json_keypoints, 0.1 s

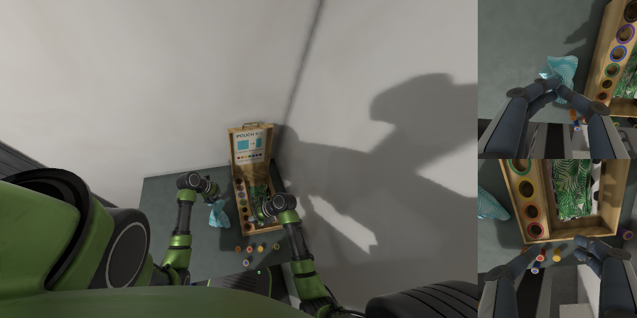R 340 -42 172, 0 0 -100, 37 -93 0, 50, tips 0 -34 145, 12 33 147, -12 33 146. L 383 213 201, -1 0 -100, 37 -93 0, 0, tips 0 8 144, 12 -5 144, -12 -6 145. Base. Camera 103 16 1016, 56 12 -82, 22 -98 0
{"right": {"points": [340.8, -41.4, 292.3, 327.3, -8.8, 172.3, 353.6, -74.2, 172.3], "thumb": [0.0, -34.5, 145.5], "index": [11.5, 33.2, 146.6], "middle": [-11.5, 33.0, 146.5]}, "left": {"points": [384.3, 213.4, 320.7, 387.2, 204.2, 200.6, 379.7, 222.8, 200.7], "thumb": [0.0, 7.9, 144.5], "index": [11.5, -5.4, 144.5], "middle": [-11.5, -5.9, 144.6]}, "base": [0.0, 0.0, 0.000]}

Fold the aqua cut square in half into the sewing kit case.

{"right": {"points": [340.9, -41.3, 292.2, 327.5, -8.9, 172.2, 353.7, -74.1, 172.2], "thumb": [0.0, -33.8, 145.7], "index": [11.5, 33.3, 146.5], "middle": [-11.5, 32.5, 146.7]}, "left": {"points": [405.9, 222.2, 298.2, 409.2, 213.1, 178.1, 401.7, 231.7, 178.2], "thumb": [0.0, 6.4, 143.8], "index": [11.5, -4.1, 143.6], "middle": [-11.5, -4.4, 143.7]}}
